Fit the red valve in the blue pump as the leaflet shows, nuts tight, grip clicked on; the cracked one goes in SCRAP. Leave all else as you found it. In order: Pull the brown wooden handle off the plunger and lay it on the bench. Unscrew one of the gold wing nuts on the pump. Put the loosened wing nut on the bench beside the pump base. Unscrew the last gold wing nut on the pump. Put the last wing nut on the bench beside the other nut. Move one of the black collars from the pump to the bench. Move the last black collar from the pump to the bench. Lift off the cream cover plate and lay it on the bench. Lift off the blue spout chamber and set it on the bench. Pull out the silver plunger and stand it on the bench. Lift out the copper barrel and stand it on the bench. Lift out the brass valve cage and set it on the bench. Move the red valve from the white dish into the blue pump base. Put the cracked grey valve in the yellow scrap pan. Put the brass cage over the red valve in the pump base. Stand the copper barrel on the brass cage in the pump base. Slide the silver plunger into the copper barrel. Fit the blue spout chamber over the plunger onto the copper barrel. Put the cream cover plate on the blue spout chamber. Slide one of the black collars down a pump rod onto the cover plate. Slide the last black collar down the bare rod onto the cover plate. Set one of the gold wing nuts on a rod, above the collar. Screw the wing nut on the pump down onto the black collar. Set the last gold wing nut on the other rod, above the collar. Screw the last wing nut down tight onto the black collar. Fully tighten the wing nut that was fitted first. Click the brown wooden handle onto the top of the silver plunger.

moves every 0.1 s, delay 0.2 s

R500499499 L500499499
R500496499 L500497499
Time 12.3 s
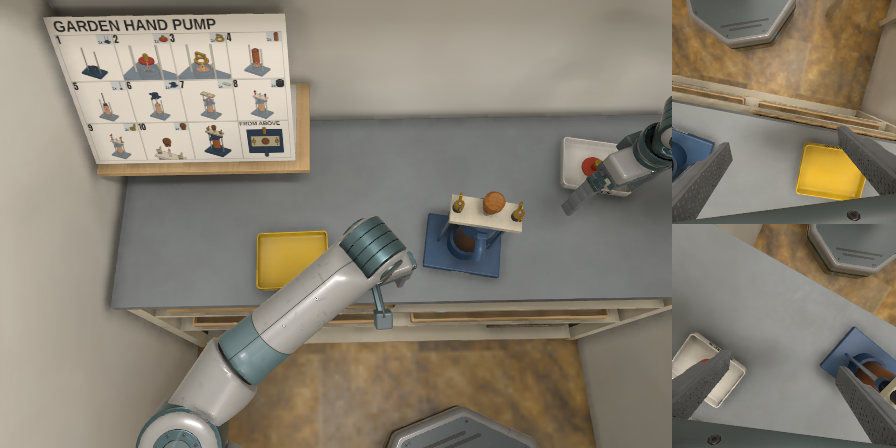C570 R628728344500600500406500465128e701674303 L515734299500600500406500465128e455679239

R500489499e498491502 L500490499e501492501
R499480498e498482502 L500480499e500483501
R499470498e497473502 L500470498e501474501
R499465498e497470501 L500465498e501470501
R500467499e497470501 L499467498e501471501
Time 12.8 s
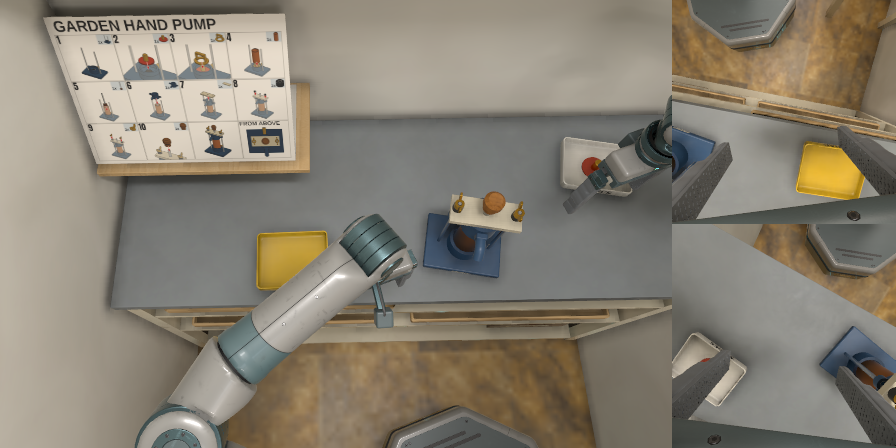C570 R628725344500600500406500465128e701672303 L515731299500600500406500465128e456677239

R500468499e497471501 L499468499e501472501
R500473499e498474502 L499473499e500475501
R500480499e499477502 L500480499e500479502
hold
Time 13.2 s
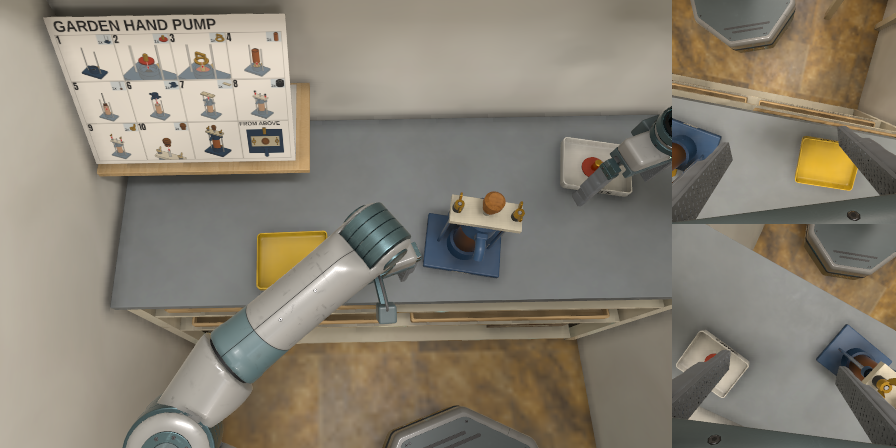C570 R628715344500600500406500465128e701662303 L515721299500600500406500465128e456667239

R500495498
hold
hold
B501501499
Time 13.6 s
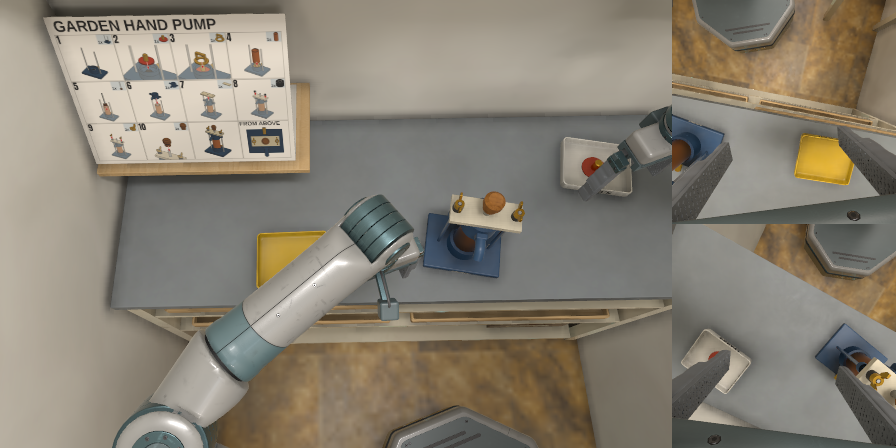C570 R628710344500600500406500465128e701656303 L515716299500600500406500465128e456662239

B505508492
B512521479
B520534465
B525543458
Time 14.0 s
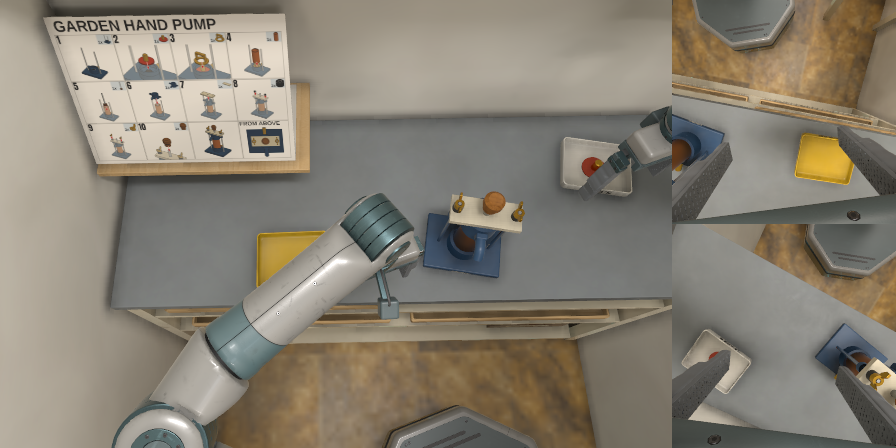C570 R628710344500600500406500466128e701656303 L515716300500600500406500466128e455662241

B527545457
R499499499 B524539461
B517528471
B508513486
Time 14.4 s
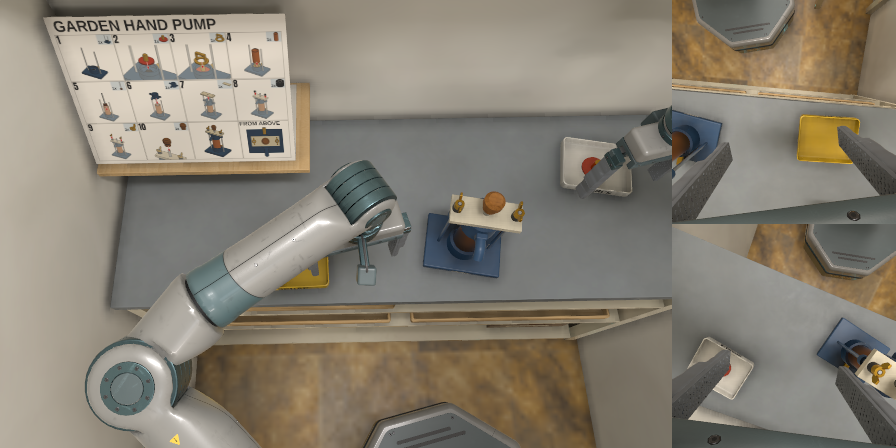C570 R627710343500600500403500476128e695656294 L509716312500600500403500476128e444662260

hold
B499499499
B500501498
B501503497
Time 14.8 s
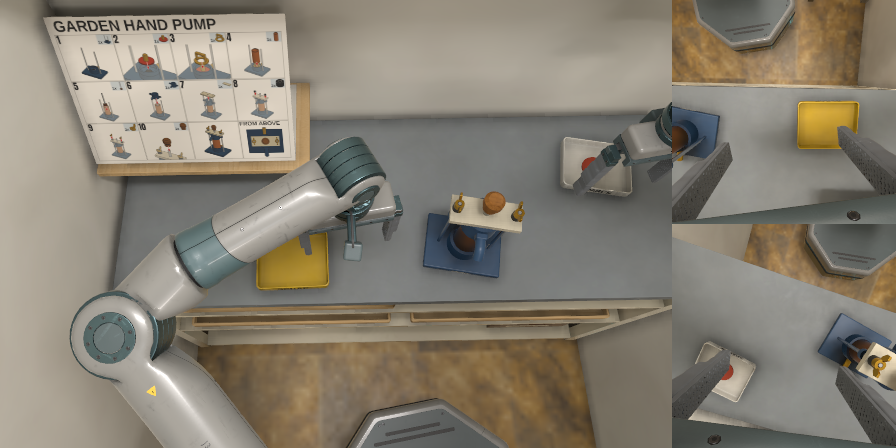C570 R627710343500600500402500482128e693656290 L508716318500600500402500482128e440661270

B503504497
B503505496
B503506495
B503506494
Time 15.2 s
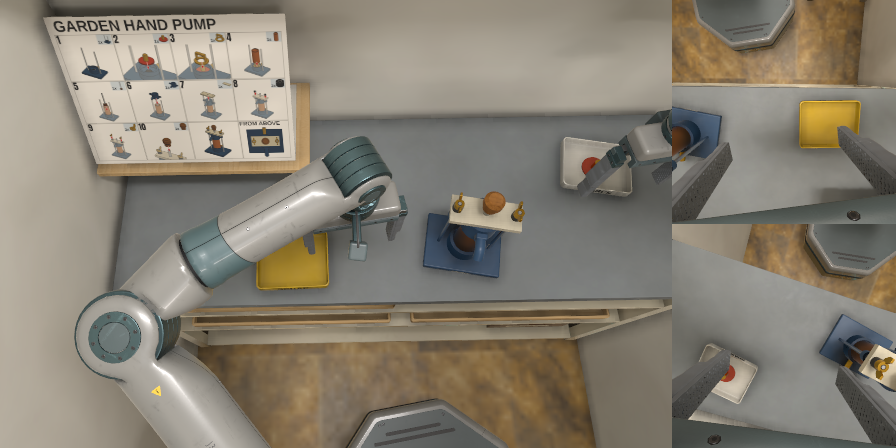C570 R628710343500600500402500482128e693656290 L509716319500600500402500482128e440662271

B504506494
B504507493
B504508492
B504508492
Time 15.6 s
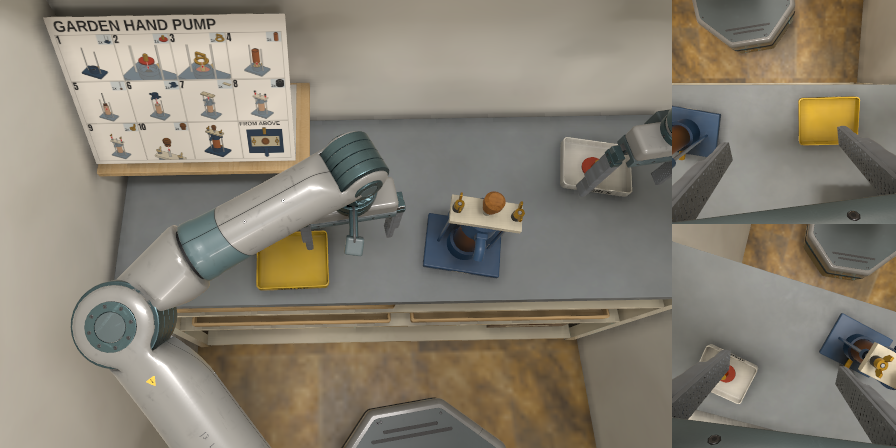C570 R628710343500600500401500484128e692656289 L509716320500600500401500484128e438661274

B505508492
B505509491
B505510490
B505510491
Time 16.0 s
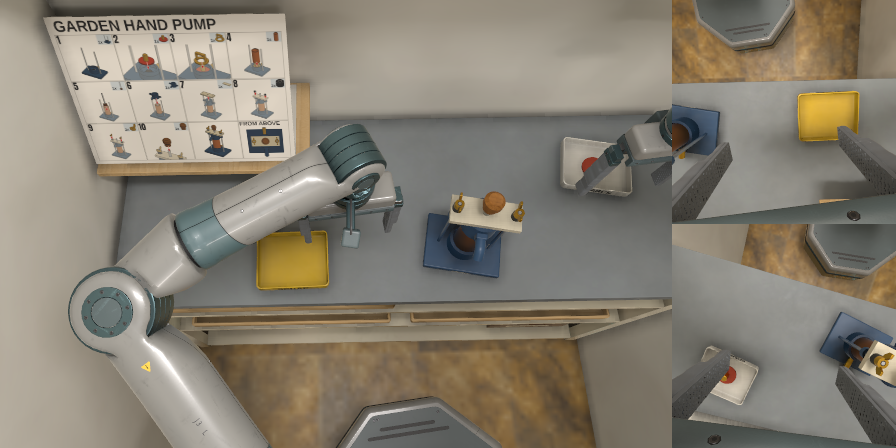C570 R628710343500600500401500486128e691656287 L508716323500600500401500486128e437661278

B506509491
B506509490
B506510490
B505510490
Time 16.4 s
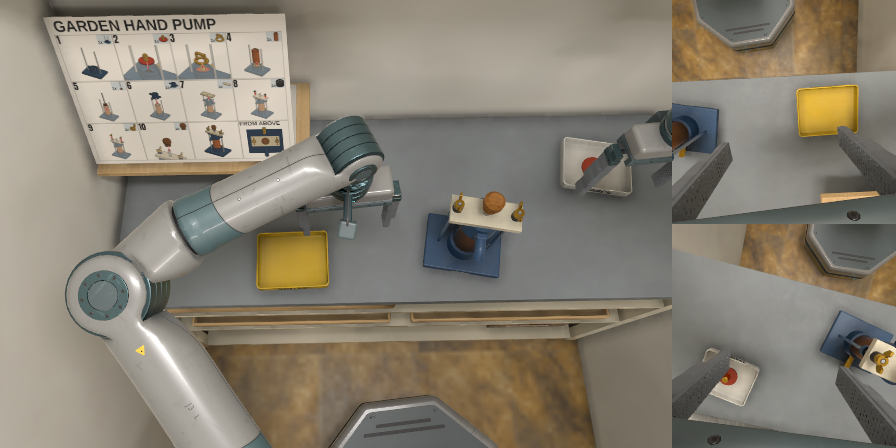C570 R627710342500600500401500489128e689656285 L507716326500600500401500489128e435661283

B505509491
B505509491
B505509491
B505509491
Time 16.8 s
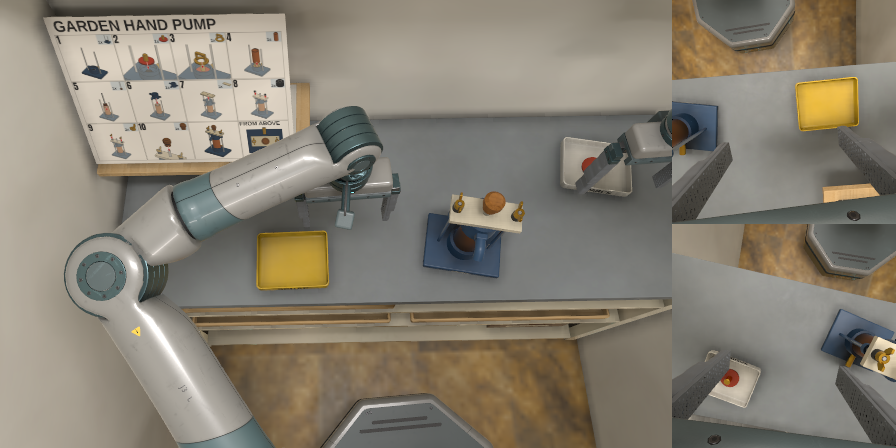C570 R628710342500600500400500492128e688656283 L507716330500600500400500492128e434661289

B505508492
B505508492
B504507493
B503507494
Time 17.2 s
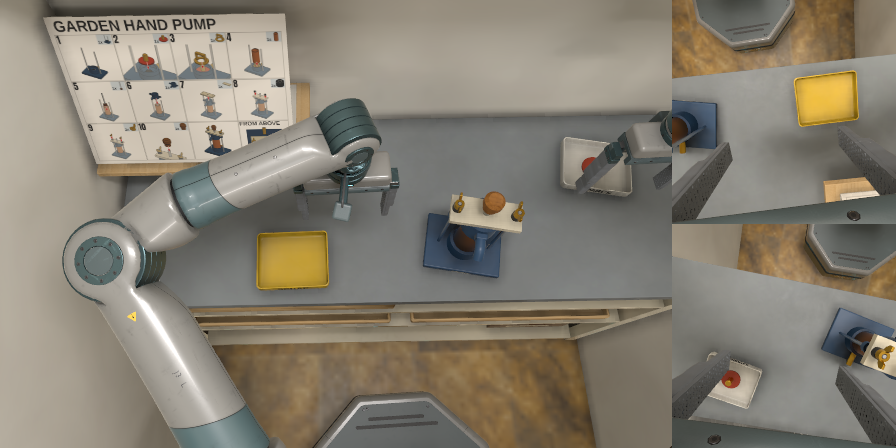C570 R628710342500600500400500494128e686656282 L507716333500600500400500494128e432661294

B503506494
B503505495
B503504496
B502504496
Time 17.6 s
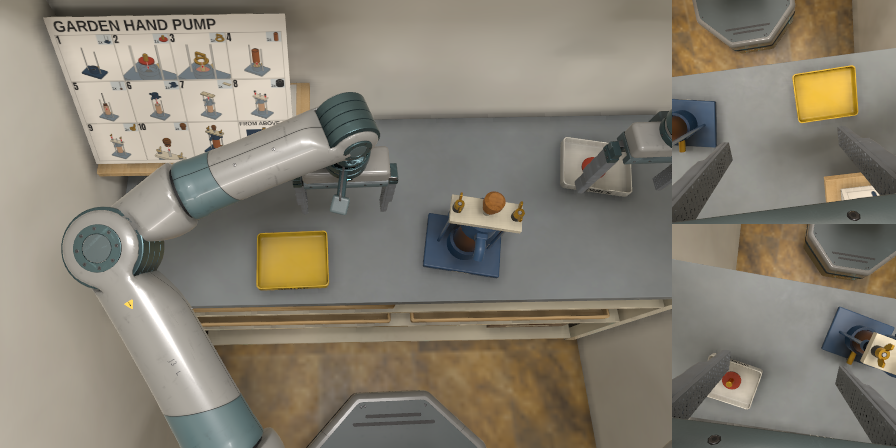C570 R628710342500600500400500496128e685656280 L507716335500600500400500496128e431661297

hold
B501502498
hold
hold
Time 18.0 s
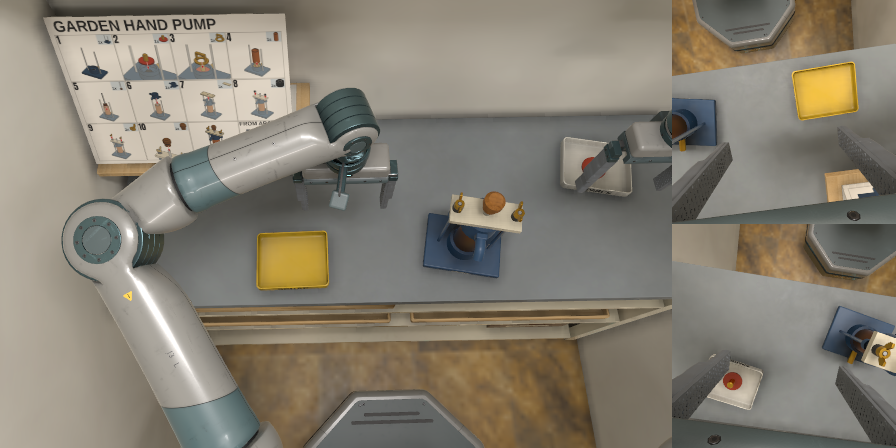C570 R628710342500600500400500497128e684656279 L507716336500600500400500497128e431661299

hold
hold
hold
hold
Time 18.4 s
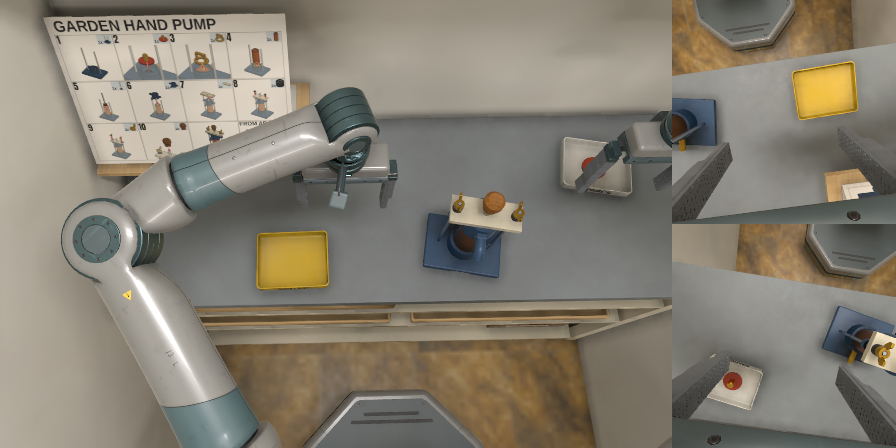C570 R628710342500600500400500498128e684656279 L507716336500600500400500498128e431661300

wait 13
R493497499500505500500 L503499499503504500495
R487496498500510500500 L508499500506508500486
R478494498500516500500 L514499500510513499500
R473492498500520500500 L517498501513517499492
R470491498500523500500 L519498500514519498500
